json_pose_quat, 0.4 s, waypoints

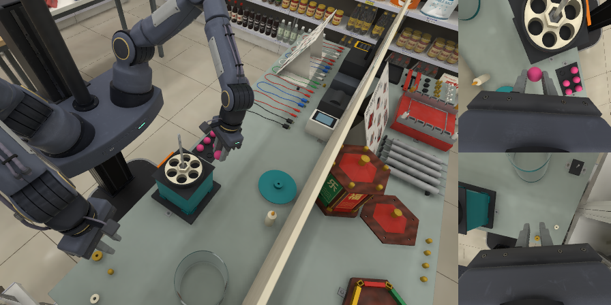R 465 -299 253, 20 6 -98, 33 -94 1, 20. L 507 93 214, -9 -18 -98, -90 45 0, 30. Base. Camera 760 -321 865, -28 53 -80, 84 54 7
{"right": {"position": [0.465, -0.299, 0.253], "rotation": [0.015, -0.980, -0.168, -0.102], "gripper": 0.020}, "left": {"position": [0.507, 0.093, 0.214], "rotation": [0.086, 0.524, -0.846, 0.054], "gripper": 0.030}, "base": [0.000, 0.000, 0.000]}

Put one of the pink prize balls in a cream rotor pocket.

{"left": {"position": [0.451, 0.043, 0.228], "rotation": [0.091, 0.506, -0.856, 0.052], "gripper": 0.000}}
